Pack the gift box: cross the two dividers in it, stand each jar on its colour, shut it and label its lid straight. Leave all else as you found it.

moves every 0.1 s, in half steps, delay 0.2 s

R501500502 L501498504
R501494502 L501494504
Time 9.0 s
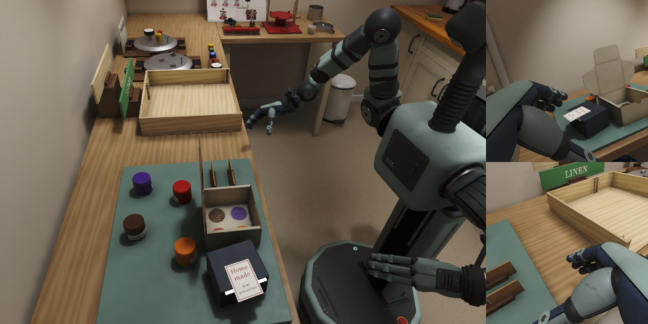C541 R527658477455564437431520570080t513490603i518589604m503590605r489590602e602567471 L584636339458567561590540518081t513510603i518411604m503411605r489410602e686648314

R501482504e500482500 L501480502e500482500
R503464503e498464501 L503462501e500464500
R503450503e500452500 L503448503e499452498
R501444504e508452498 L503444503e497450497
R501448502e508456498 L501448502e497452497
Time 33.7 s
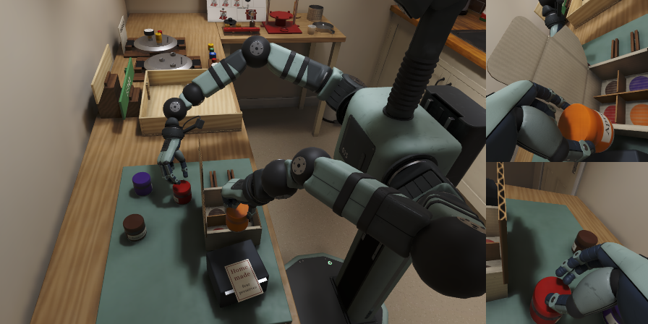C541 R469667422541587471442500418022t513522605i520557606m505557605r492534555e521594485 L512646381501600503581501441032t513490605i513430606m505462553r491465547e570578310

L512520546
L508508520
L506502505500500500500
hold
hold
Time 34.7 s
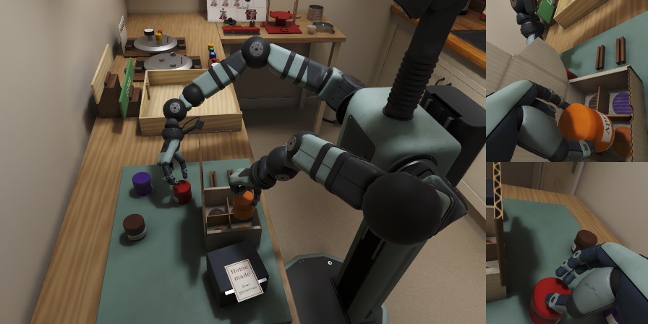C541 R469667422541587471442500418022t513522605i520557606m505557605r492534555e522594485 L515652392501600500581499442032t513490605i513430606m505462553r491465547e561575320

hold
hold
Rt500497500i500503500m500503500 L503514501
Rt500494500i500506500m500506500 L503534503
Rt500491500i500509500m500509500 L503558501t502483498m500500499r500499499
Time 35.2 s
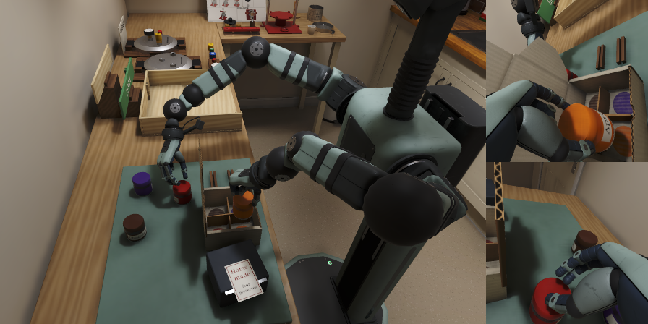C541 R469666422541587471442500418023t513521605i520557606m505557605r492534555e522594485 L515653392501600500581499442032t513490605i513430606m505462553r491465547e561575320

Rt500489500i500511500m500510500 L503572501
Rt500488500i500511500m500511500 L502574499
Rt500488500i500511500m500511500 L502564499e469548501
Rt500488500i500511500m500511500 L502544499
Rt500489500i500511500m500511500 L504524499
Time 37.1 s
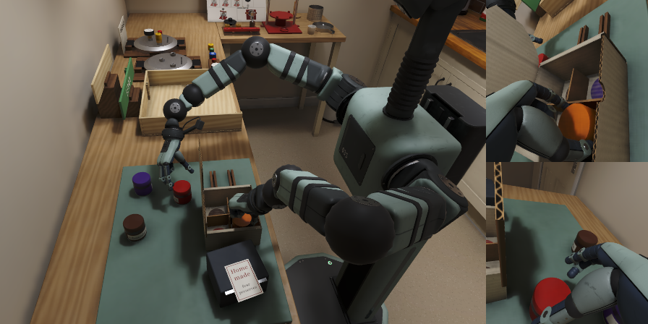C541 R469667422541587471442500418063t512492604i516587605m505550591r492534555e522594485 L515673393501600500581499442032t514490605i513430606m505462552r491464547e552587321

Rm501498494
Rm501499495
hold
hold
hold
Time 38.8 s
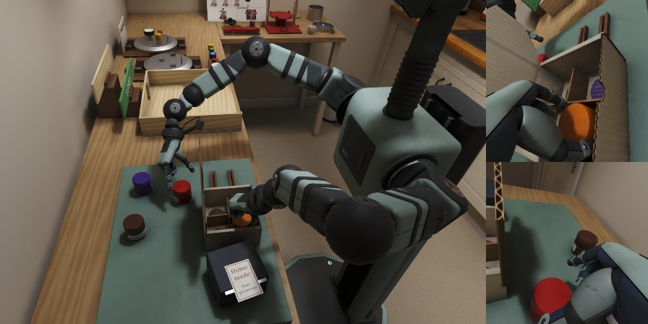C541 R469667422541587471442500418059t512490603i513587605m506536562r492534555e522594485 L515673392501600500581499442031t513490604i513430606m505462552r491464547e552587321

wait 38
Re497510505
Re500514513
Re498518515
Re498520513
Re498522513
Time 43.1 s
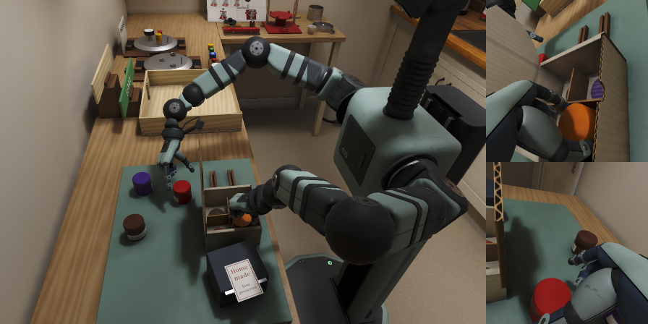C541 R469667422541587471442500418059t512490603i513588604m506536562r492534555e522596487 L515673392501600500581499442031t513490604i513430606m505462552r491464547e552587321

R504506499t500509502i499496501 Lt500492499i500508499
R504520499t500512502i499493501 Lt501500500i500500501
R504532499498500501500t500514501i500491501 Lt500501500i500499500
R503534497t500512500i500491499
R504526499t500510500 Lt499501500i500500499
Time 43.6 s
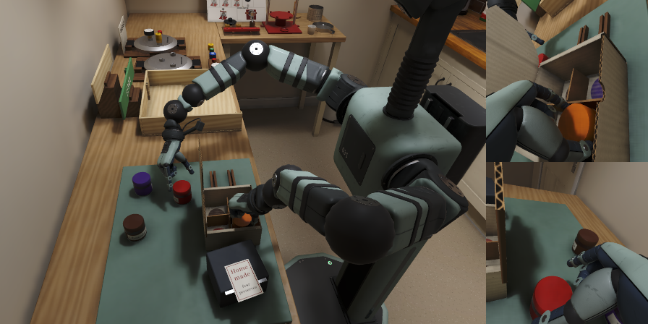C541 R469669422541587471442500418047t512499605i512580606m506536562r492534555e521600489 L515673393501600500581499442033t514491604i513428606m505462552r491464547e552587321

R504512499t500504500i500498498 Lt500501500i500499500
Rt500503500i500500499 Lt500504500i500495500
Rt500498500i500496500 Lt500504500i500496500
Rt500502500 L502500499i500499500m500500502r500501501
Rt501508499i501490500m500500498r500501499 Lm500501505r500501504
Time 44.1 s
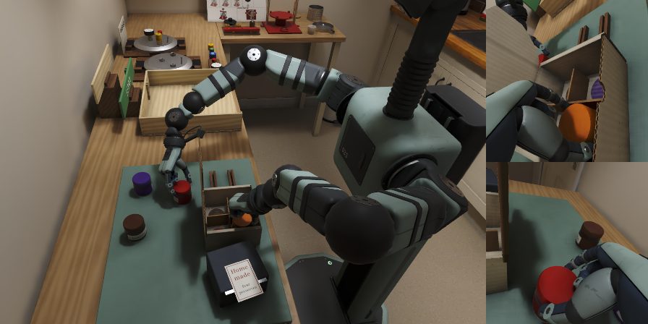C541 R469674422540586470442499418033t512509605i512573605m506536562r492534555e521603489 L515673393501600500581499442039t514495604i513424605m505462552r491464547e552587321

Rt501515498i501485499m500500497r500500497 L502492499t500501500m500501507r500501504
Ri501485499 L504476499t499500500m500501506r500501505
Rt501517498i501483498m500500497r500500498 L503456489499502503500m500500505r500501504
Rm500500497r500500498 L499444471496508508500r500501504
R502488499r500500498 L496444440490516516500
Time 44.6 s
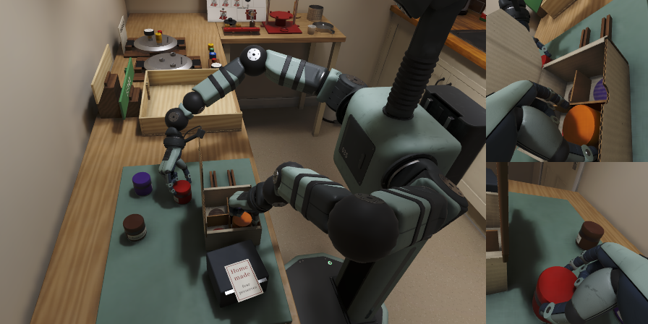C541 R469674422540586470442499418031t513510604i512570605m506536559r492534552e521603489 L515669392501600500581499441040t513497604i513425605m505464560r491465552e554584320

R502474499m500500497r500500498 L494456406487524525500
R514456510502506499500 L491466383484528530500r500500501e596536403
R535440533503518497500m500500497r500501498 L490470375483532533500
R557436562505532494500 L487470378481532533500
R572444584506540494500e578450603 L479468385479530534500
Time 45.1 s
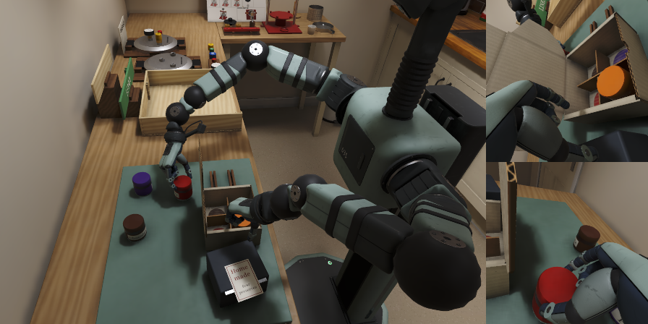C541 R472667425540586469438501422031t512510604i512570605m506536555r492534549e524596494 L511658367478597491566508425040t513497604i513425605m505463562r491466555e576588300

R581452592508546491500m500501499r500501498 L456470400475524533500
R583456591509548489500 L425474421470516530500
R580460576508550491500 L398482450468504525500
R575464552506552494500 L381488483470494518500e413466544
R564470518506554494500 L377492509475490514500
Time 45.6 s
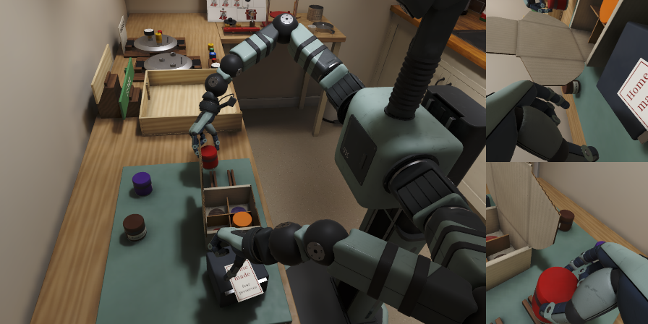C541 R491654446530586460412510454031t512510604i512570605m506537553r492536547e549587521 L496651343451584476549504413040t513497604i513425605m505463562r491466555e585593294

R550476480505556496500 L377498528482492508500
R534484441505556503500 L381504541490498503500
R516492405504554507500e437404392 L386510552501504496500
R505498383502550508500e415400342 L397514559509510489500
R501500376500544506500e415424315 L413518563514516485500
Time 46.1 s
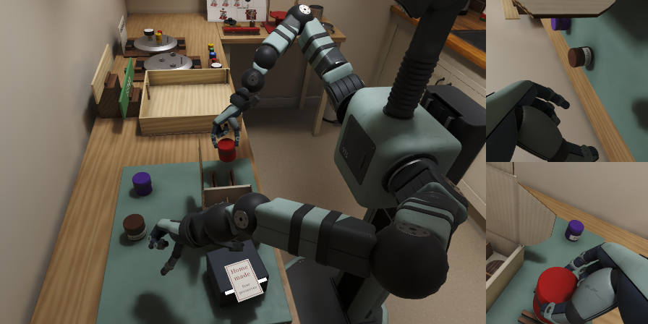C541 R501649439508588453401510503031t512510604i512570605m506537553r492536547e552576516 L464651350448577463552494415040t513497604i513425605m505463562r491466555e558588313

R500502379498542507500e434448301 L432516557516516484500
R500502379497542509500e462464285 L455508543513512490500
R502502378499542509500e490482285 L475504529511508495500
R502500380499540509500 L492500513
R502502393499536509500
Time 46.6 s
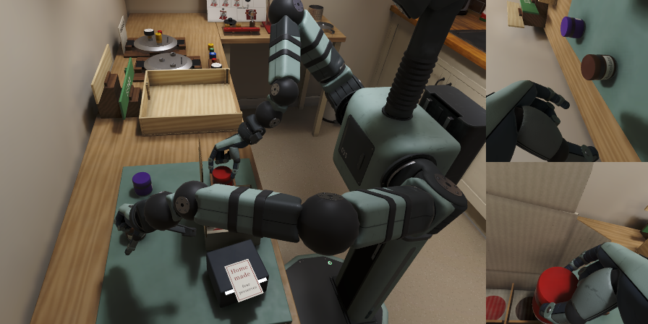C541 R500651407485588455408504540031t512510605i512570605m506537553r492536547e539562464 L447655363454586478542499409040t513497604i513425605m505463562r491466555e543595330

R503504424498526507500
R503502457499516503500
R500498485 L502498506
hold
R501498504501500502500
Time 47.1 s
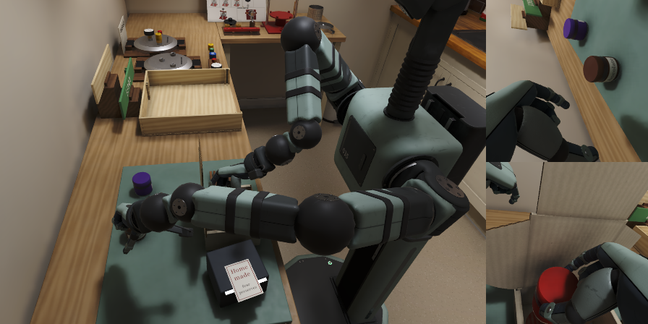C541 R500652389472587459418501557031t512510605i512570605m506537553r492536547e544566438 L446655363454587479541500409040t513497604i513425605m505463562r491466555e543595330

hold
hold
R500512500
R498532501
R498558501
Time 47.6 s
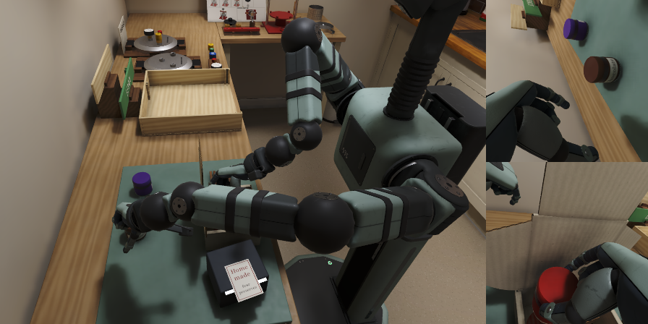C541 R500653389472587459418500557031t512510605i512570605m506537553r492536547e544566437 L446655363454586479541500409040t513497604i513425605m505463562r491466555e543595330

R501574502
R503574501
R503562503e471554482
R503542503e469548495
R502524506e475534501
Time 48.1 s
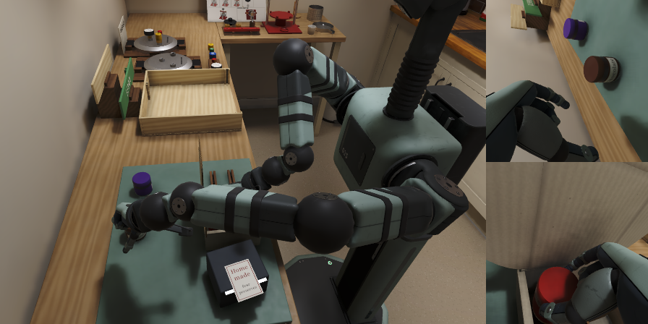C541 R499670388472587459418500557031t512510605i512570605m506537553r492536547e538578430 L446655363454586479541500409040t513497604i513425605m505463562r491466555e543595330

R501510504
hold
hold
hold
Rt500513499i502487499 L499506511498504494500t500502500i500498500
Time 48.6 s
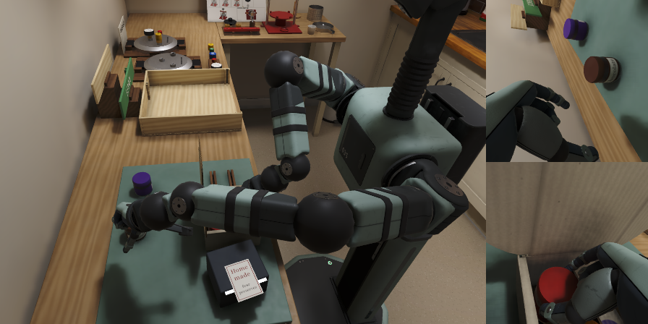C541 R499674388472587459418500557031t512510605i512570605m506537553r492536547e535582430 L446655363454586479541500409040t513497604i513425605m505463562r491466555e543595330

Rt500504500i501496500 L494516523496508489500t500505500i500494500
Rt500499500i500501500 L486534550495512483500t500508500i500492500
L482546577497512482500
Rt501499500 L488546596499504496500
Ri500501500 L496536595502492512500
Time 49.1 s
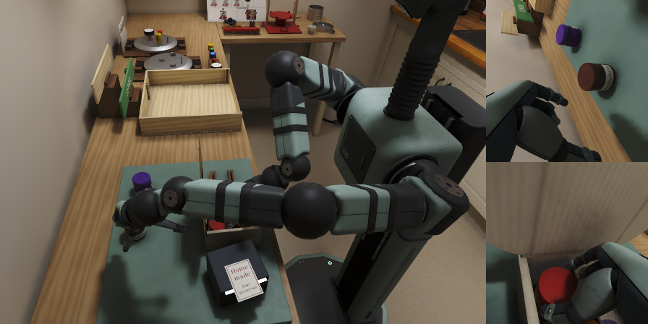C541 R499674388472587459418500557034t512508605i512572605m506537553r492536547e535582430 L443662372462591480534494406051t513504604i513417605m505463562r491466555e536601345

Rt501498500i500503500 L503520570503488518500
Rt500496500i500504500 L505510544505490515500
L504502520503494510500
R501498502i500501500m500499505r500499504
R501486502t500499500m500499506r500498506
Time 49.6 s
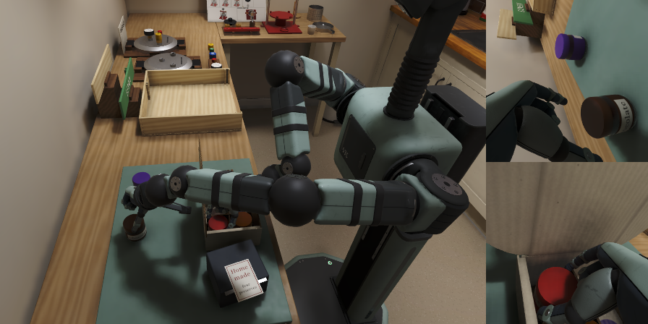C541 R499673388472587459418500557039t512504605i512575605m506537553r492536547e535582430 L443668388455587480541500409052t513505604i513417605m505463562r491466555e535604348

R504468505m500499506r500499507
R509450516501498497500m500500505
R515442535506496494500r500500503
R528448569512492492500 L503498501
R537462597517488488500
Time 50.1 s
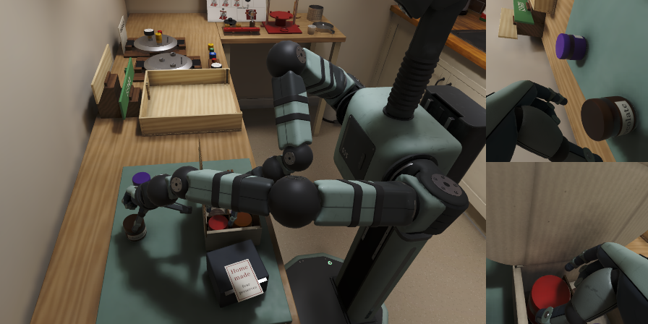C541 R501665392474588460417501556040t512503605i512575605m506536561r492534555e537574436 L442667388454587480541500409052t513505604i513417605m505463562r491466555e535603348

R539468611521484485500m500501501
R531468614522480485500
R508468613524470488500e505476637
R479470607525460492500e504498654
R444476589522454497500e501522657
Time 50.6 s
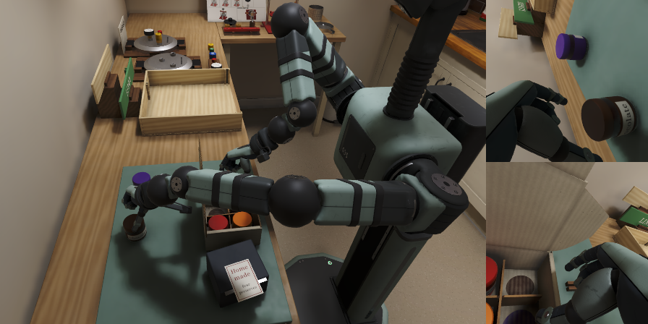C541 R508656420489596474409501541040t512503605i512575605m506537562r492534555e539562463 L442667388454587480541500409052t513505604i513417605m505463562r491466555e535604348

R419482569518448503500
R401484552515446508500
R394486543513446508500
R389490535513444508500
R387496527513444508500
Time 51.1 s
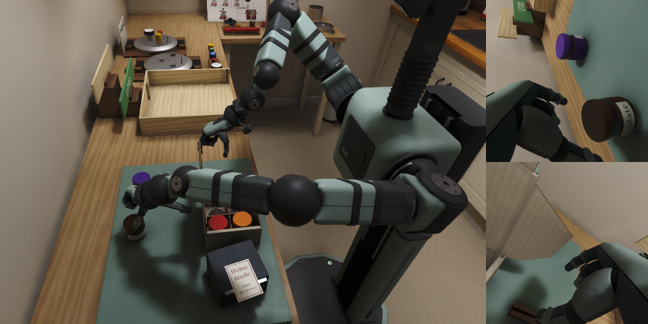C541 R486651437495599486400495497040t512503605i512575605m506537562r492534555e540572498 L442668388454587479541500409052t513505604i513417605m505463562r491466555e535604348

R385508513513446507500
R384520498512448505500
R387534481511454503500
R394544464510460499500
R411552450510470497500
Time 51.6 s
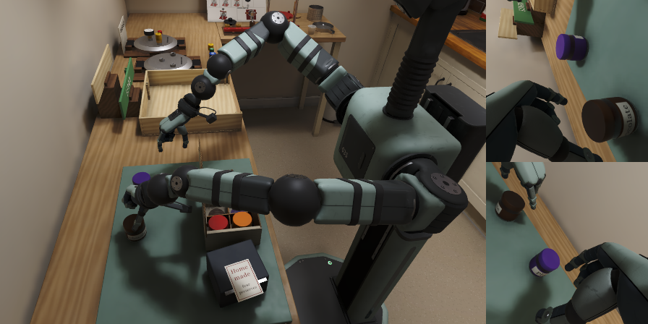C541 R455654440496600494412493452040t512503605i512575605m506537562r492534555e531583496 L442667388454587479541500409052t513505604i513417605m505463562r491466555e535604348

R429552447507478496500
R454542454505486496500
R473526468504492499500
R491510484
hold
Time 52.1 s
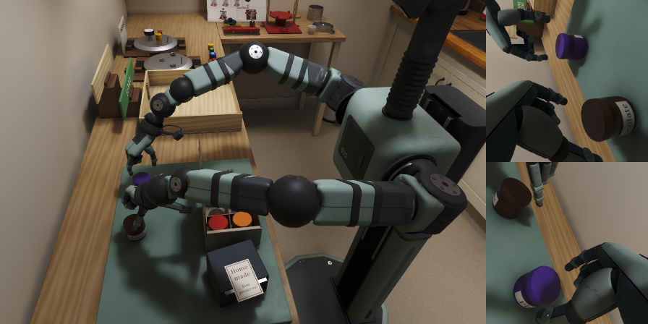C541 R438666429500600499423500437040t512503605i512575605m506537562r492534555e519596474 L442668388454587480541500409052t513505604i513417605m505463562r491466555e535603348

hold
R504498501500500500500
hold
R502498499
hold
hold
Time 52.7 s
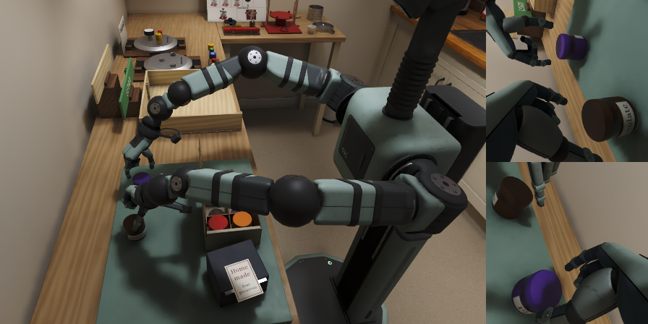C541 R437667429500600500423500436040t512503605i512575605m506537562r492534555e519597473 L442667388454587480541500409052t513505604i513417605m505463562r491466555e535603348

hold
hold
hold
L506500498
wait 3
L504512499t500496500i500503500
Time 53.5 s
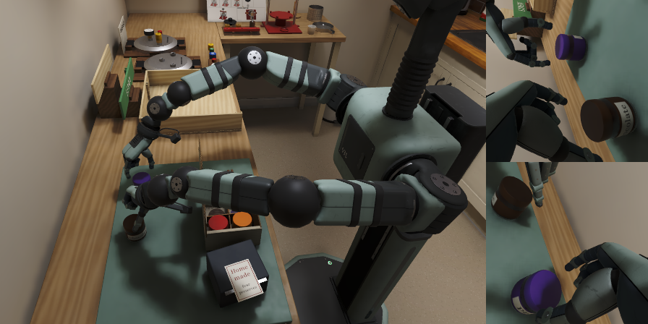C541 R437667429500600500423500436040t512503605i512575605m506537562r492534555e519597473 L443668388454587480541500409052t513505604i513417605m505463562r491466555e535603348

L504526501t500493500i500507500e492530509
L504534501t500490500i500509500
L503530501t500489500i500510500
L504518501t500499500i500501500
Lt500494500i500506500m500500499r500500499
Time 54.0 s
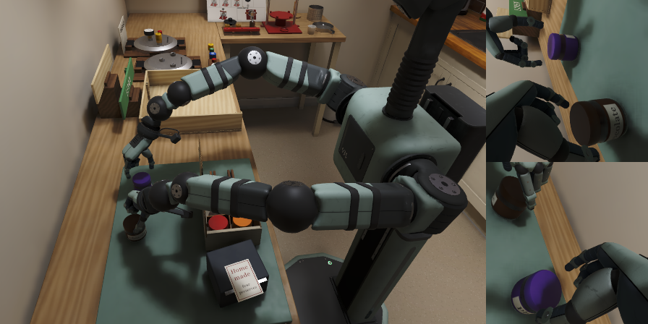C541 R437667429500600500423500436040t512503605i512575605m506537562r492534555e519597473 L442674388454587480541500409037t513495605i513426606m505463562r491466555e534608348

L504498499t500499500i500501500m500500501r501500500
Lt500497500i500503500
Lt500499500i500501500m500500501
Lt500493500i500508500m500500499r499500499
Lt501487499i501514499m500500497r499500497
L504494499t501486498i501516498
L504482499t501485498i501516498m500500497r500500498
L505462496t500484498i501516498m500500497r500500498
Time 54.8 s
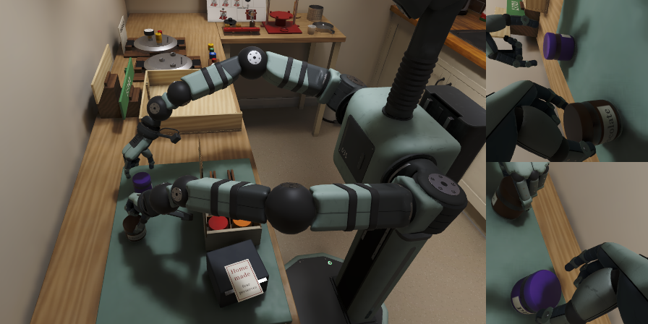C541 R437667429500600500423500436040t512503605i512575605m506537562r492534555e519597473 L443675389454587480541500409031t513491605i513430606m505463561r491466553e534608348

L514432483499504498500r500500498
L521408466496510495500m500500497r500500498
L530396449496516493500
L537394436497520490500m500500497r500499498
L539394431496522489500
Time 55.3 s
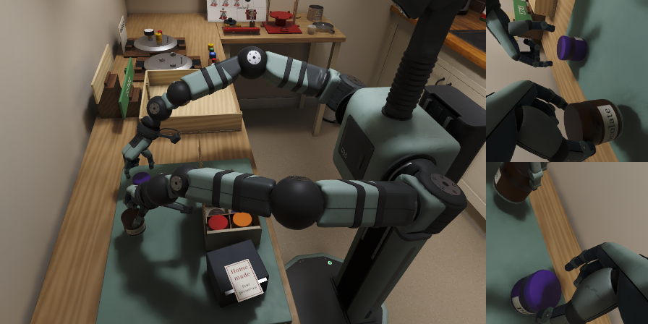C541 R437667429500600500423500436040t512503605i512575605m506537562r492534555e519597473 L445660384456587480537497407031t513491605i513431606m505463556r491466550e538596343

L539394431496522489500
L544396434498524488500m500499498r500499498
L554398437501528489500
L569404445505536490500
L584412453510542493500e529474472
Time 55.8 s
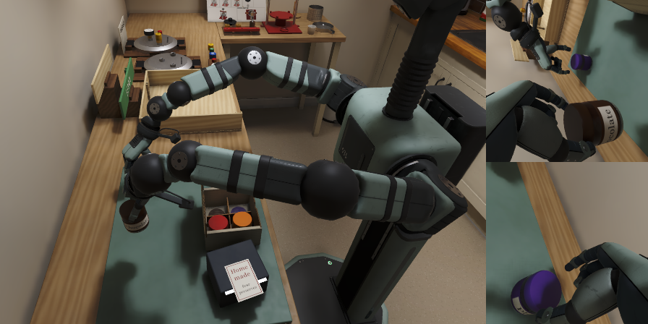C541 R437667428500600500423500436040t512503605i512575605m506537562r492534555e519597473 L455633367461591487516493402032t513491605i513431606m505463553r491464548e547581336

L597432468517548493500e532484456
L603454487524552495500
L606480503528552495500
L606496517530550497500
L606510530531550499500
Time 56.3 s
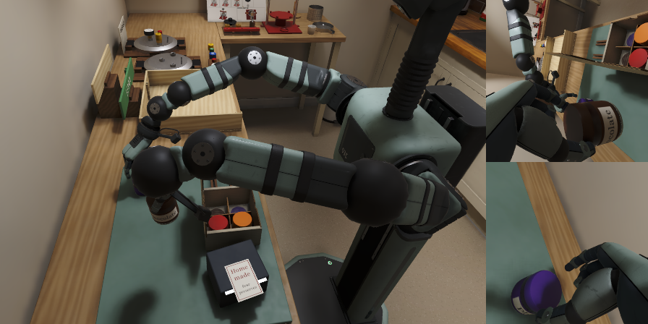C541 R437667428500600500423500436040t512503605i512575605m506537562r492534555e519597473 L478616359466593515476507403032t513491605i513431606m505462553r491464547e558576322

L603522541532548501500
L592540559526542502500
L576556577518532505500
L547570590507516508500
L520578597495502512500e469528510
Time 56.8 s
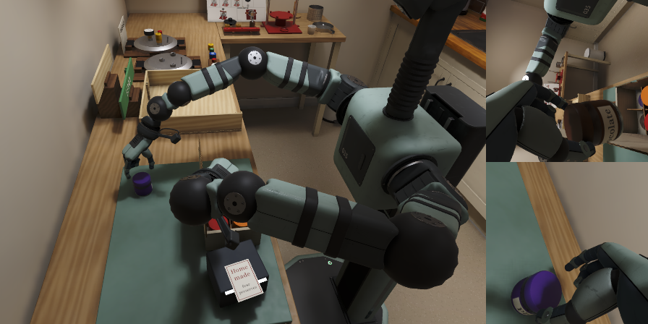C541 R437667428500600500423500436040t512503605i512575605m506537562r492534555e519597473 L503621371479585549440528425032t513491605i513431606m505462553r491464547e565586308

L493580599486488515500e458516528
L476580598480478517500e450508543
L465576590476472516500
L464568578475472514500
L470550558483476512500
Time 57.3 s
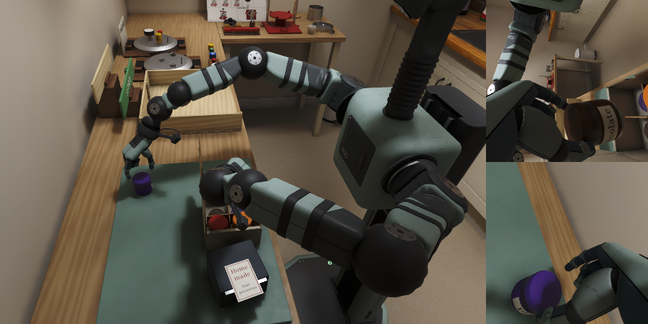C541 R437667428500600500423500436040t512503605i512575605m506537562r492534555e519597473 L503642395467586539442514420032t513491605i513431606m505462553r491464547e555589315

L480532538490484507500
L493514517495492504500
L499502504
hold
hold
